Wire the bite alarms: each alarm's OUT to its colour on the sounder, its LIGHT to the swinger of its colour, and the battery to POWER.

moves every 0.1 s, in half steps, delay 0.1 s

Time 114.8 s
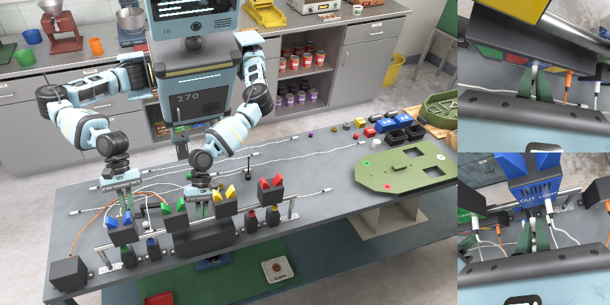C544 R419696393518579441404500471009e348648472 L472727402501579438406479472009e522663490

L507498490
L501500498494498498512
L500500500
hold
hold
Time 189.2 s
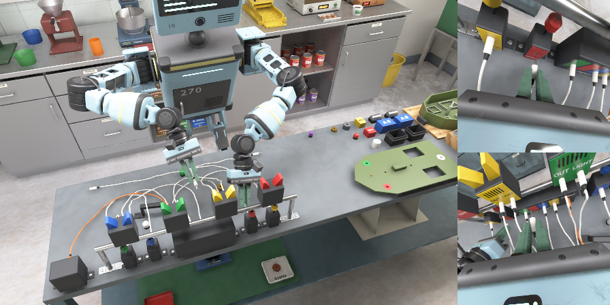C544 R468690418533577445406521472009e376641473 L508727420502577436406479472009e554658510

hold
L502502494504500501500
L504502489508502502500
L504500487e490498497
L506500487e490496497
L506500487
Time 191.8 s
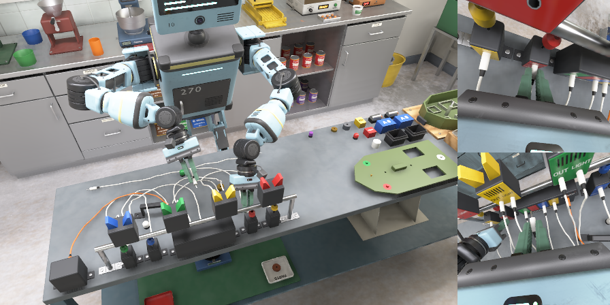C544 R468689419533577445406521472009e376640473 L510727414500580440406479472009e550659508

L499502502498500499500
hold
L499496504
R504500499 L499480518
R508502500 L499458537
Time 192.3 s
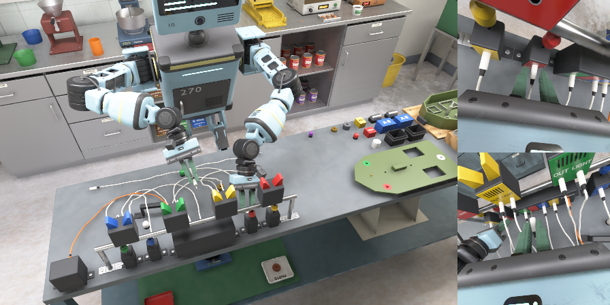C544 R468690418533577445406521472009e376640473 L510727414501579439406479472021e550659508

R512502502 L497438556
R516500503 L498430566
R522502503 L503426570500498500500
R530504503 L512426571501496498500
R549506503 L534434567502490494500
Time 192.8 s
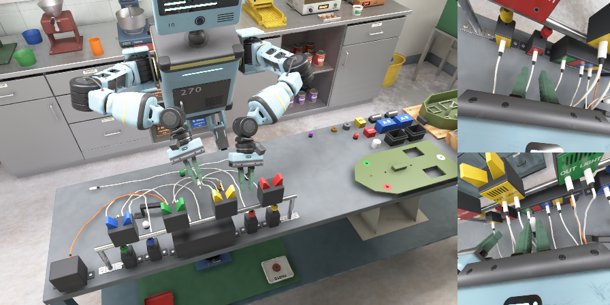C544 R471690419533577446406521472009e380640472 L510713427501579439406479472021e561646515

R568508504 L556444563504484493500e540446546
R584512507 L577458555505478491500e536454545
R596512509 L593466550504474489500
R600512508e598502495 L599472545504472487500
R600514508 L602474544506470487503
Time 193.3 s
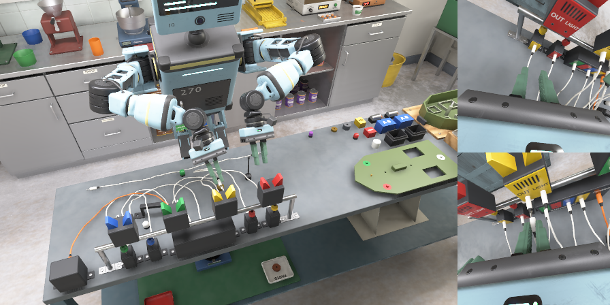C544 R490693420533577446406521472009e397641469 L526697445516579441411486457021e572633527

R598512507 L598476543506472487500
R594510508 L593478539505474489500e526480539
R575508507 L576482532505478491500
R555506504 L554484523504484493500
R529504503 L527494513
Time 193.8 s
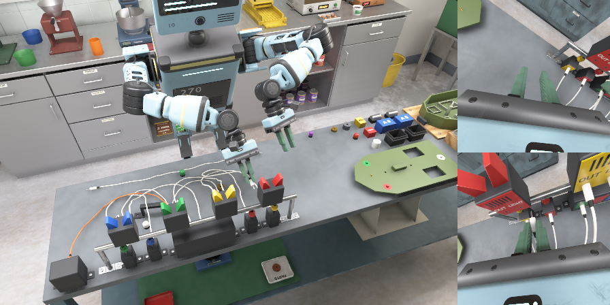C544 R515696422533577446406520472009e422644471 L551691456538579451423497436024e580628538

R508502500
hold
L498500499
hold
L500500500500498500500
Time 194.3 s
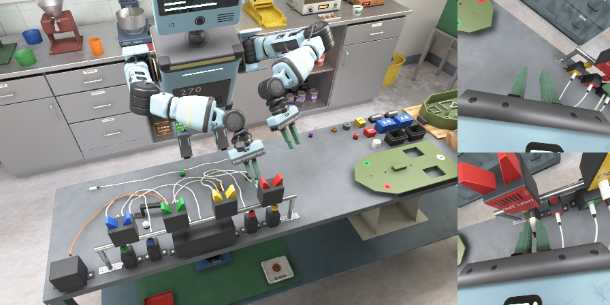C544 R519697423533577446406521472009e426645472 L554690457540579454425500434024e581628539

R502498494
R504498489
R504500487
R504500489
R503500490
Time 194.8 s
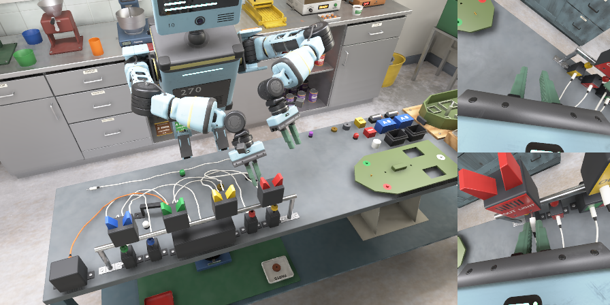C544 R519696421533577446406521472009e427646472 L554690457541579454426500433024e581628539

R503500490
R502500492
hold
hold
R501500490
R503498482
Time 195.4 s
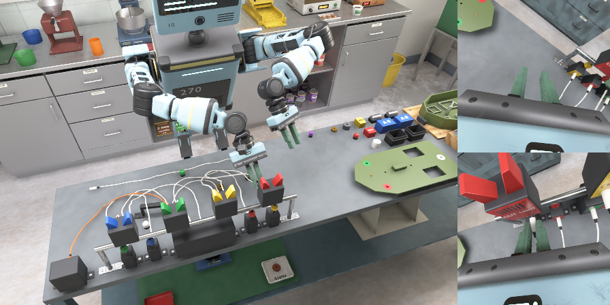C544 R520696419533577446406521472009e428647472 L554690457541579454426500433024e581628539

R505498478
R505498478
R504500474
R503500470
hold
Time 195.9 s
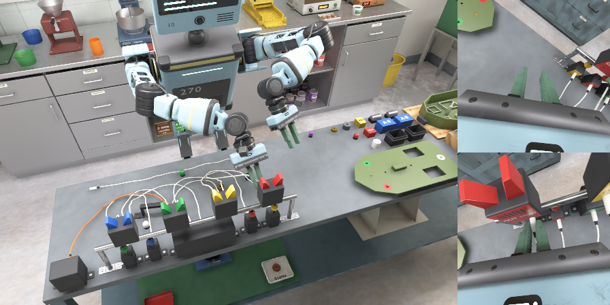C544 R520696417533578447406521472009e430648473 L554690458541579454426500433024e581628539

R501498477494502498500
hold
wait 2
R501498490
R500498500494502498512
R499498502
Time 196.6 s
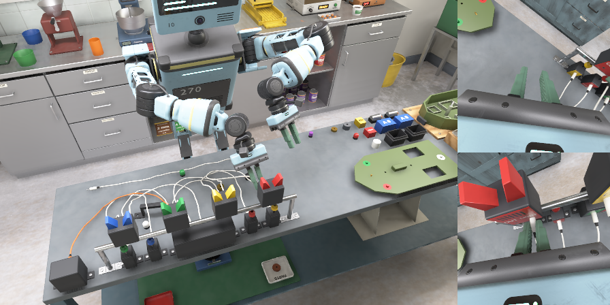C544 R521697417533578447406521472009e430648472 L554690458541579454426500433024e581628539

hold
hold
hold
hold
R499500502
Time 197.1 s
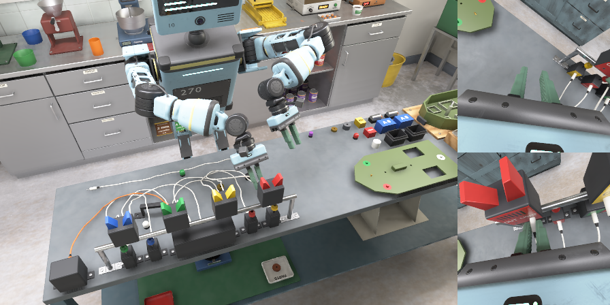C544 R521696417533577446406520472016e430648472 L554690457541579454426500433024e581628539

hold
R499498502 L499500502
R488484517 L491500510500492500500
R472466537500502500500 L483500520500484500500
R449456551500508500500 L474502530500478500500
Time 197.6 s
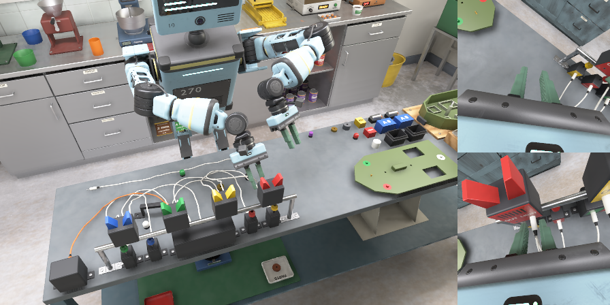C544 R520695419533577445406520472021e428646472 L554690458542579455427499432024e580628538

R430460556501512503500 L469504534500474500500
R416476549501518504500 L470508535500474500500
R404492541501524504500e430462502 L474512532502476501500
R394506532501528504500e434470503 L477512528502480501500
R392510525501530504500e436478503 L477512526500482500500
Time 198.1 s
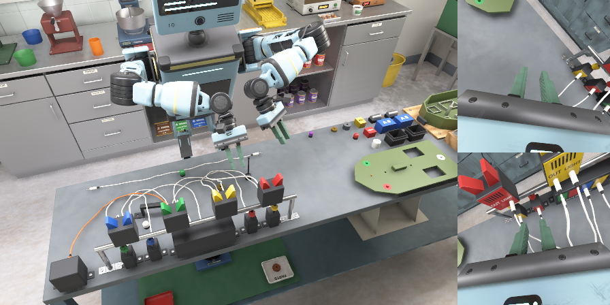C544 R501687432524577441403519484021e411635471 L546692466551579465444500417024e575626533

R392514523500530506500e436486503 L477512528500482500500
R392514523500530506500e442488505 L479512527500482500500
R392518523502530507500e441490507 L479512527500482500500
R392514523503530505500 L479510527500482500500
R390518525503530505500 L477514528502484501500
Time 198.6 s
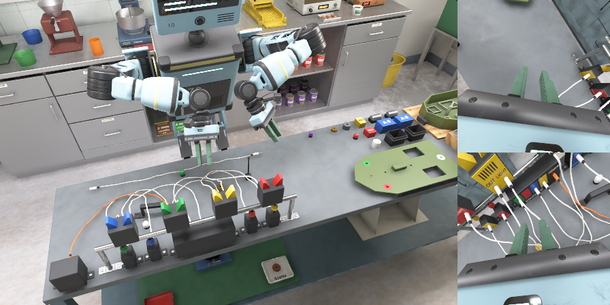C544 R472690438505578437402514511021e394630473 L540694474556579474459499409024e570626529

R390516525500530506500 L477512526500484500500
R390516523502532507500 L479512527500482500500e476498484
R392516523503532505500 L479512527502482501500
R390516525503530505500e435504520 L479512527502482501500
R390514525503530505500 L477512526500482500500
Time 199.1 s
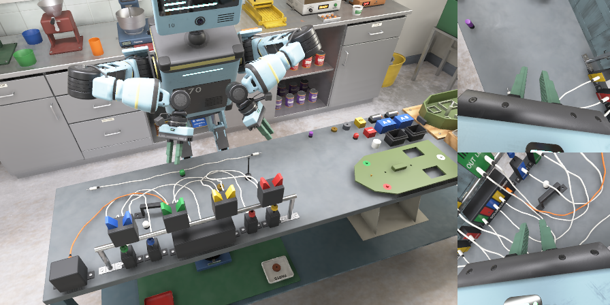C544 R443695445484578440408510538021e377631476 L535698481559579484473500404024e564626525

R392514525505530506500 L477512528500482500500
R394516524505530506500 L479512529500482500500
R394514524503530505500 L479512527500482500500
R392516525503530505503e427522538 L479514527500482500500
R392516523503530505500e428524543 L479514527500482500500
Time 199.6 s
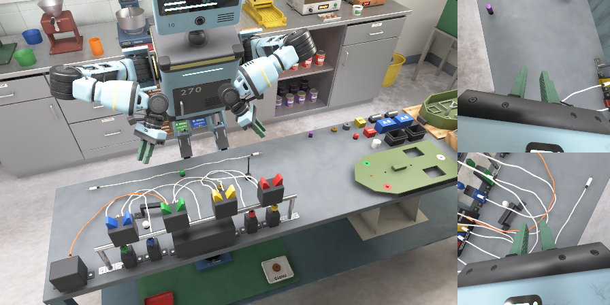C544 R414699451466579449421505561021e358636483 L529701489561579494490500401024e559627521

R395518522503530503500e431534546 L480516525500482500500
R399528517503532503500e438540544 L478524523502482501500
R400540511503534503500e441554542 L480538519502480501500
R408550501503534503500e451562535 L484552512499480502500
R414562494501534503500e463548531 L487562507499480502500
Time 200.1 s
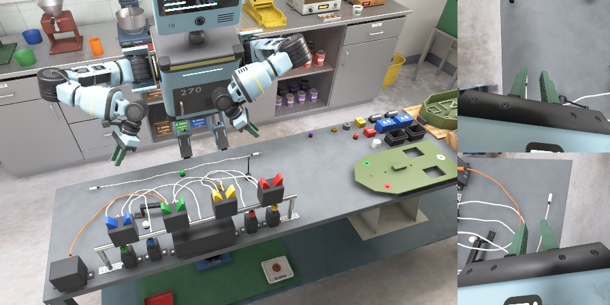C544 R386706456451579463442501581024e340646495 L523707495562579505507500400024e555631517

R424572489501534503500 L489570503500480500500
R433572486500532500500 L490574499500480500500e479546475
R446562485500526500500 L492562498500484500500
R459548490500520500500e495526503 L494550498500488500500e492520493
R479526494500512500500 L498528499e494518494
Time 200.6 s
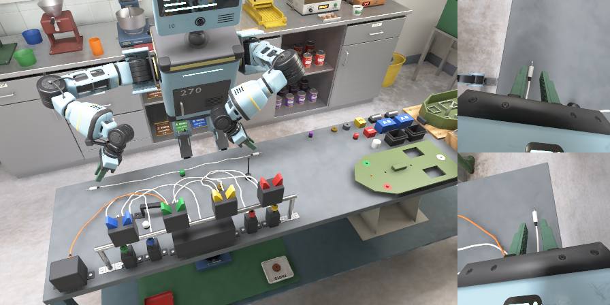C544 R366723453442579481468500595024e334656499 L520725496560579515525500403024e550642510

Re499510504 Le503514497
R503498499
hold
hold
hold
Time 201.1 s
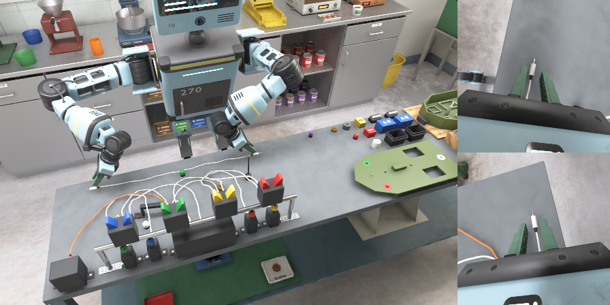C544 R364727452441579484474500596024e334659500 L520728496559579517527500404024e549645510

hold
R492514498500500500495 L510514503500500500495
R485526495500500500494 L515526505500500500494
R484530497 L515530507
R490526497 L509526505
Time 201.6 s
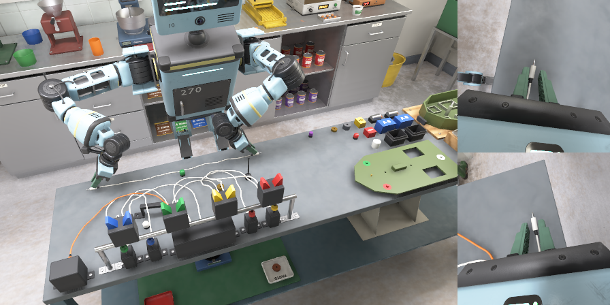C544 R362730451441579484474500596018e334659500 L522732496559579517527500404018e550647510

R496522499 L504524501
R500520500 L500520500
R500512500 L500512500
hold
hold
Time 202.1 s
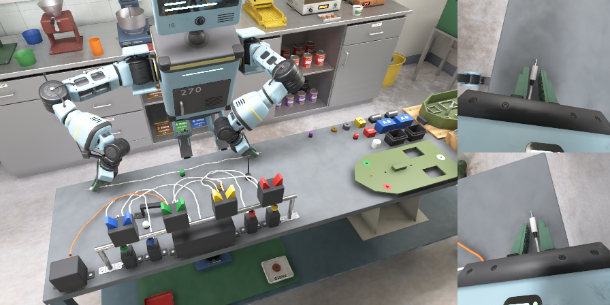C544 R361735451441579484474500596018e334661499 L523736497560579517527500404018e550650509

R500500500500500500482 L501502498499500502482
hold
hold
L501502498
R502496501 L501498498
R502472501500494500500 L499472497500504500500
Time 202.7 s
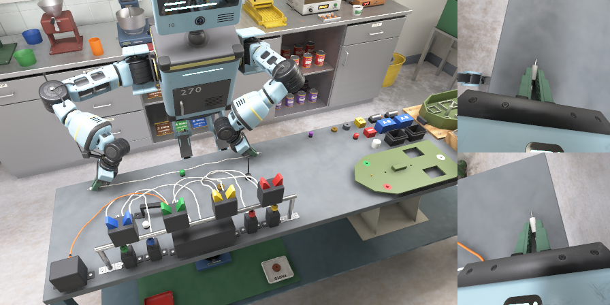C544 R361735451441579484474500596009e334661499 L523736497559579517527500404009e551650509

R504440499500488500500 L498438499500510500500
R504414499500482500500 L496410501500514500500e507432517
R506398500500480500500 L496394501501518498500
R513392498499478502500 L501388496501520498500
R523394493499478502500 L511390491500520500500e517426539
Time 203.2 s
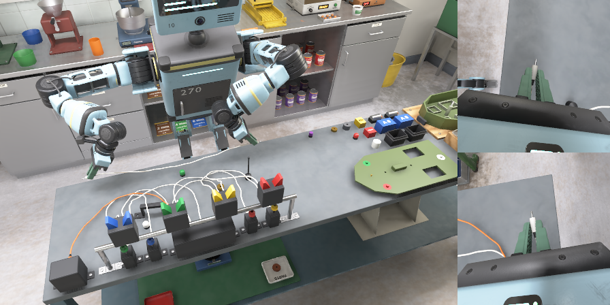C544 R362715451444579475460500592009e330659506 L522716496561579509515500401009e552638513

R540402485500478500500 L528398485500518500500e514416548
R553406477500480500500 L540404479501518498500e521426553
R566414470500480500500 L550412474501520498500e536448553
R573424468500482500500 L558422470500520500500e545468551
R580424466500482500500 L564424468500518500500e546474554
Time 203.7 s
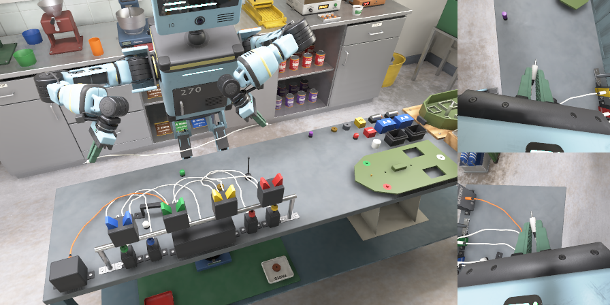C544 R375690446450579465443500582009e333651502 L531690491561579498497500400009e559619526

R579428468500482500500 L562426469500518500500e543480551
R583428469500478500500 L556428467499522497500e536482547
R586434472500474500500 L544434465499526497500e530488539
R593450478500470500500 L519450464501530498500e521502519
R594468487498466499500 L491468462500534500500
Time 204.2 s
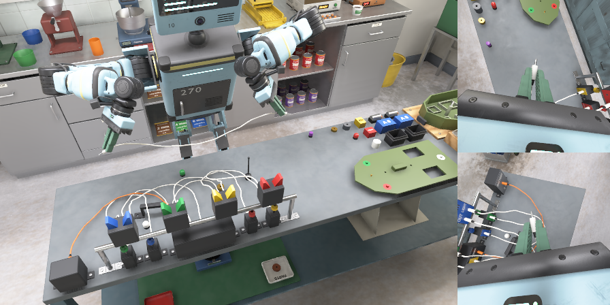C544 R398671439458579456427500569009e347637491 L545671482560579486477500403009e569614538

R591492497498462499500 L462490461500538500500
R588510506499460497500 L439508460500540500500
R594520508499462496500 L427518459500540500500
R605520505497462495500 L425520452498538499500
R615520502498464493500e553492472 L426520448500536500500
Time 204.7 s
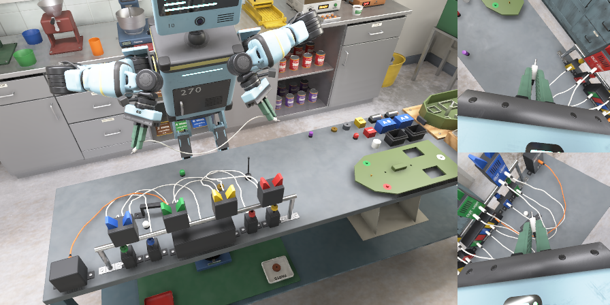C544 R423671439477579443408502540009e359633484 L532671471551579466445500417009e567616535

R617520501497466491500e556492473 L431520445500534500500
R616520498497468489500 L435520445500532500500
R614524496500468487500 L440520442498532499500
R608534489500466487500 L455526434498532499500
R598548480498466487500 L476532428499534502500e493530477
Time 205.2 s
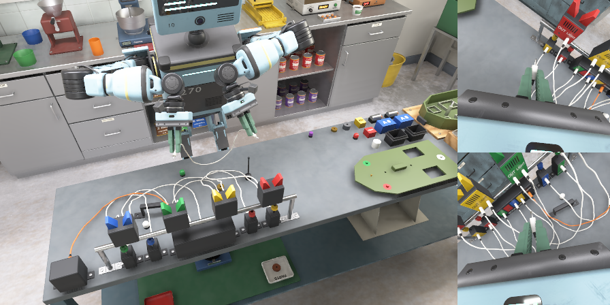C544 R454677439502579438401510510009e374633476 L515677456539579452422500437009e557620525

R571568467500468485500 L513540423499532502500e514534488
R540582458502470486500 L544544424498530499500
R522592450502474488500e482558490 L560548428498526499500e525526499
R513594445500480492500 L559546437500520500500e534546498
R516594442500484494500 L548538448500516500500e529550494
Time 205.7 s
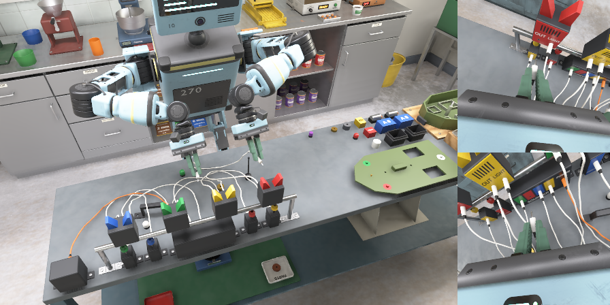C544 R469697429527577443404521483009e378645471 L522688436525579443408500460009e560628521

R523592440499486496500 L534538458500514500500
R529590440499490497500 L514530467498510499500
R530582442501492498500 L502528473498508499500
R527568454500494500500 L496522480
R519548466 L498518487500504500500
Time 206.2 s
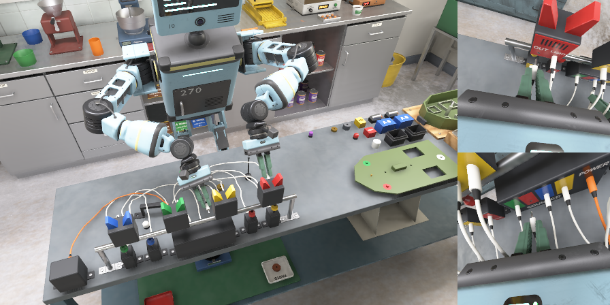C544 R477720414536577447407524473009e384660467 L527697427519579441405500470009e563638519

R508526480
R500510492500500500500
R498500499 L500500500
hold
hold
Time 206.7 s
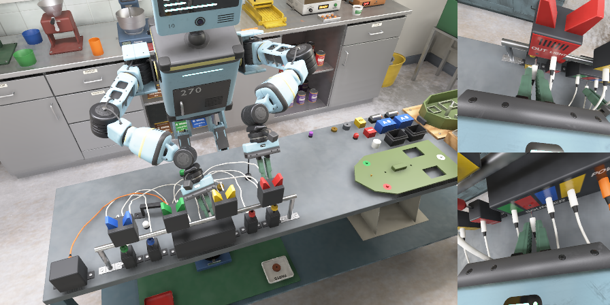C544 R478725410536577447407524472009e389664467 L527699425518578441404500471009e563640518

R502500492
R505500485
R505500483
R505500485
R504500487
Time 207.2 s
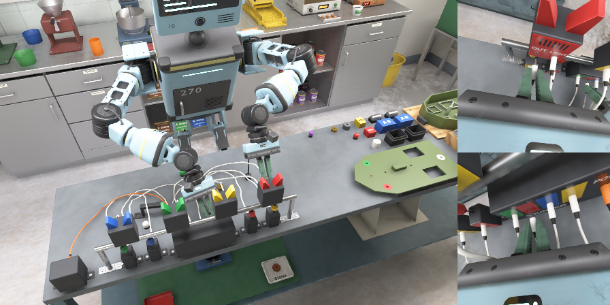C544 R479725408536577447407524472009e390664466 L527699425518579441404500471009e563640518

R504500489
hold
hold
hold
hold
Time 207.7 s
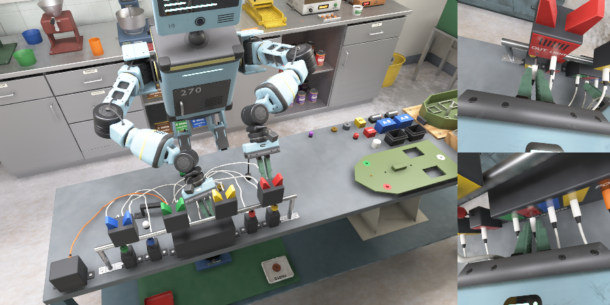C544 R480725406536577447407524472009e392664466 L527699426518578441404500471009e563640518

hold
hold
R502500488
R503500482
R504500480
R505500478
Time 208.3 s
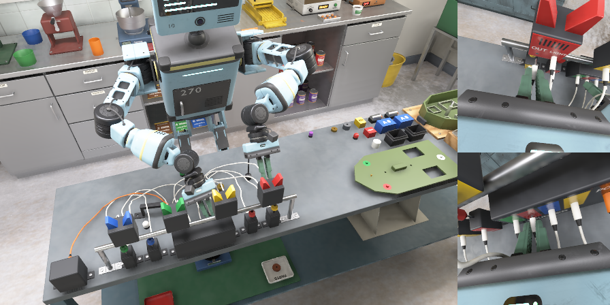C544 R480725405536577447407524472009e392664466 L527699426518578441404500471009e563640518

R504500472
R504500474
R504500474
hold
L502504494
